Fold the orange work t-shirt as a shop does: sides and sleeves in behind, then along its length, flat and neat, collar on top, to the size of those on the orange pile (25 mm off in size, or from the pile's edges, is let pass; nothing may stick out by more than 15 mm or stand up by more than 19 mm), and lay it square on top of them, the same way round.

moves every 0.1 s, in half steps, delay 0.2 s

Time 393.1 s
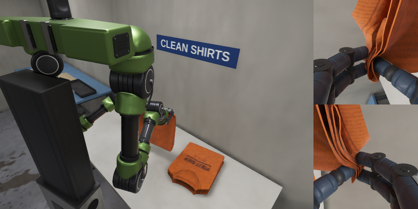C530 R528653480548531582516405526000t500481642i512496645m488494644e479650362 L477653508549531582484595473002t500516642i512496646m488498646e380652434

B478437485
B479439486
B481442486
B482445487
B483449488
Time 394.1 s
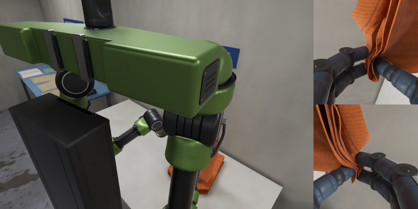C530 R575653423556531577518405525000t500481642i512496645m488494643e515650311 L528653456557531576482595475002t500516642i512496646m488498646e424652392

B492475494
B494479495
B495484496
B496490497
B498496499
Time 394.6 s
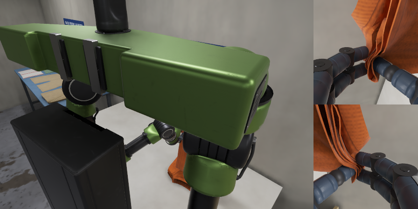C530 R585653410558531576519405524000t500481642i512496644m488494643e523650299 L539653443558531575481595476002t500516642i512496646m488498646e433652382

hold
hold
hold
R499498498500502500500
hold
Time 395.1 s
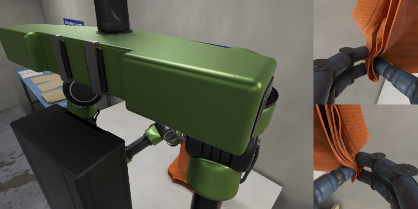C530 R585653409558531576519405524000t500481642i512496644m488494643e523650298 L539653443558531575481595475002t500516642i512496646m488498646e434652381

hold
R501498497500500500500
hold
hold
R497500499
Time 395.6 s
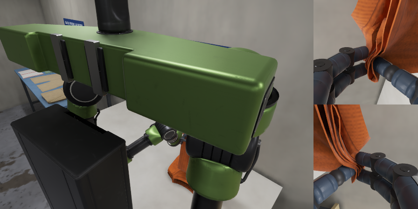C530 R586653409558531575519405524000t500481642i512496644m488494643e523650298 L539653442558531575481595476002t500516642i512496646m488498646e434652381

hold
hold
hold
hold
hold
hold
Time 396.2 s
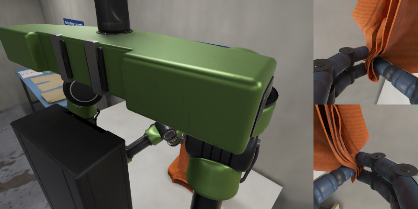C530 R586653409558531575519405524000t500481642i512496644m488494643e523650298 L539653443558531575481595476002t500516642i512496646m488498646e434652381

R499498503 L499498503
R500498507 L500498507
R503496517 L502496515
R504496526 L504496526502500499500
R507494538502500499500 L507494538
R509494549 L510494550
R514494560502500499500 L512494561502500499500
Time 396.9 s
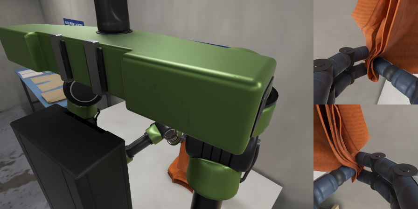C530 R587652412558531575519405524000t500481642i512496644m488494643e525651302 L540653445559531575481595476002t500516642i512496646m488498646e436653382

R517494569502500499500 L516494570
R520494577503500498500 L518494578503498498500
R521494583 L520494582
R521494583502500496500 L521494583503500498500
R523494582 L523496582503500498500
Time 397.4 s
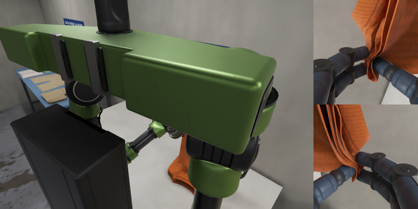C530 R590652426559529576518404523000t500481642i512496644m488494643e531653315 L543652459559529576482596477002t500516642i512496646m488498646e445653385

R525496581503498498500 L526496583503500498500
R528496582 L526496583503500498500
R528496582503500498500 L526496580503500498500
R529498581 L526498580
R529498581503500498500 L528498579503500498500
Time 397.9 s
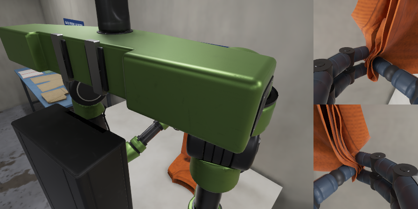C530 R596651443559527576516404521000t500481642i512496645m488494643e537652331 L549651476559527576484596479002t500516642i512496646m488498646e455652392

R531498580 L529500581
R531500580503500498500 L531500580503500498500
R533502579 L531502580
R533504579502500496500 L533502579503500498500
R534504578 L533504579
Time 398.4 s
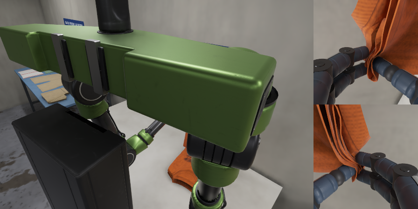C530 R602651460559525577515403519000t500481642i512496645m488494643e543649346 L555651493559525577485597481002t500516642i512496646m488498646e464649402

R535506575503500498500 L534504578503500498500
R533506571 L534506573503500498500
R531506565503500498500 L531506565
R528504556 L528504556
R523504545 L523502545502500499500
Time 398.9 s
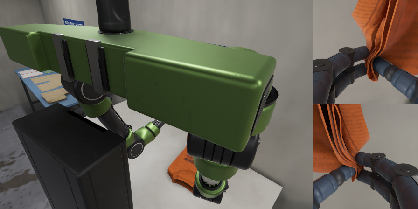C530 R610653476560522577514403518000t500481642i512496645m488494643e548643359 L563653510559522577486597482002t500516642i512496646m488498646e472644412

R518502536 L518502536
R511500526 L511502526502500499500
R508500516 L508500516
hold
hold
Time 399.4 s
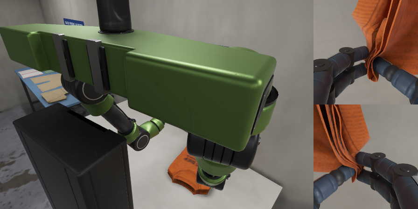C530 R614654485560521577513402517000t500481642i512496645m488494643e551639365 L567654518560521577487598483002t500516642i512496646m488498646e476640417

R499496498502500499500
hold
L499498498
hold
hold
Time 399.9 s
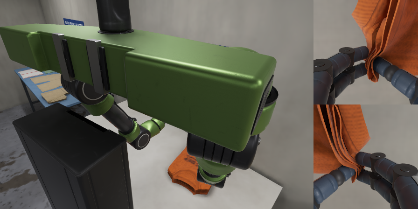C530 R615654486560521577513402516000t500481642i512496645m488494643e551639366 L568654519560521578487598483002t500516642i512496646m488498646e477640418

hold
hold
hold
hold
hold
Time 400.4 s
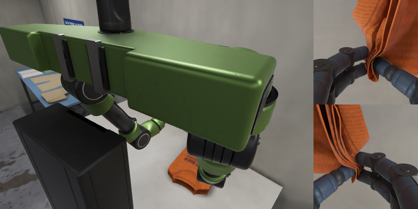C530 R614654486560521577513402516000t500481642i512496645m488494643e551639366 L568654519560521577487598483002t500516642i512496646m488498646e477640418

hold
R499500498 L498500497
R499502498 L498502497
R498506497 L498508497
R498510497 L499514498
R498514497498500501500 L499520498
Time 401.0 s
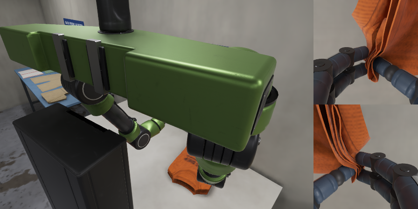C530 R615654486560521577513402516000t500481642i512496645m488494643e551639366 L568655519560521577487598483002t500516642i512496646m488498646e477640418

R498518497 L498524497
R498522497 L498530497498500501500
R498528497498500501500 L498536497
R497532495 L497540495
R494534490498500501500 L492542491498500501500
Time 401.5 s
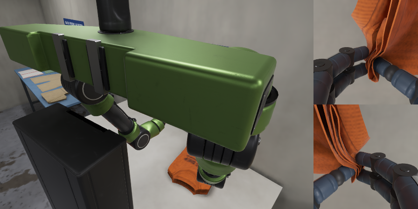C530 R614658486560522577513402517000t500481642i512496645m488494643e551639365 L568660519560521577487598483002t500516642i512496646m488498646e476641417

R488540481 L487542482
R482542471498500501500 L480542472497500502500
R476544465497500502500 L476542465
R473542460 L474540462498502504500
R472542459498500504500 L474540462498502504500
